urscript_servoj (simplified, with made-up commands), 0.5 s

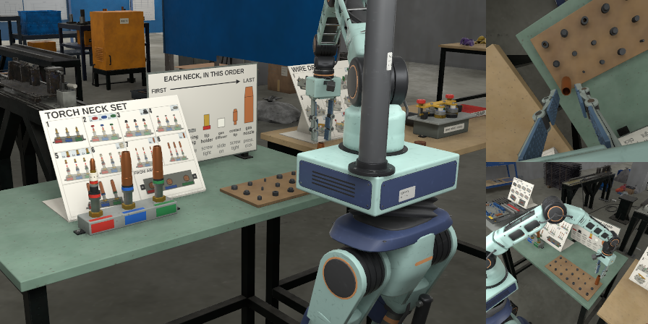R joints 33 53 -5 72 5 56 -24, 531 -355 125, 0 1 -100, 25 97 1, 36. Torso joints 431. Base. Camera -822 1045 586, 75 -60 -28, -62 -78 0
servoj([0.5735, 0.9231, -0.0802, 1.2541, 0.0867, 0.9727, -0.4187])
rq_move(189)
set_torso([0.431])
set_base([0.000, 0.000, 0.0000])

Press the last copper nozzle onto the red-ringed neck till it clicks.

servoj([0.5744, 0.9277, -0.0824, 1.2492, 0.0849, 0.9672, -0.4189])
set_base([0.000, 0.000, 0.0004])
